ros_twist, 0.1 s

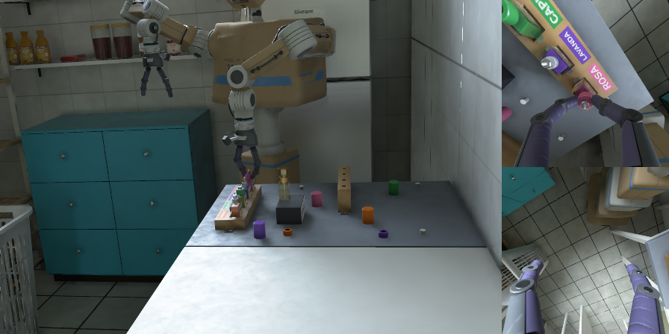R 308 -269 307, 0 0 -100, 0 100 0, 126, tips 0 -74 146, 0 74 147. L 400 222 82, 0 0 -100, -13 -99 0, 17, tips 0 16 146, 0 -17 146. Base. Camera 1704 1317 581, -74 -61 -27, -62 78 -7

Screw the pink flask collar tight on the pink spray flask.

right_twist: {linear: {x: 0.000, y: 0.000, z: 0.000}, angular: {x: 0.00, y: 0.00, z: 0.00}}
right_gripper: {position: 0.126}
right_thumb: {thumb_x: 0.000, thumb_y: 0.000, thumb_z: 0.000}
right_index: {index_x: 0.000, index_y: 0.000, index_z: 0.000}
left_twist: {linear: {x: 0.008, y: 0.004, z: -0.001}, angular: {x: 0.00, y: 0.00, z: -0.99}}
left_gripper: {position: 0.002}
left_thumb: {thumb_x: 0.000, thumb_y: 0.000, thumb_z: 0.000}
left_index: {index_x: 0.000, index_y: 0.016, index_z: -0.003}
cmd_vel: {linear: {x: 0.000, y: 0.000}, angular: {z: 0.00}}
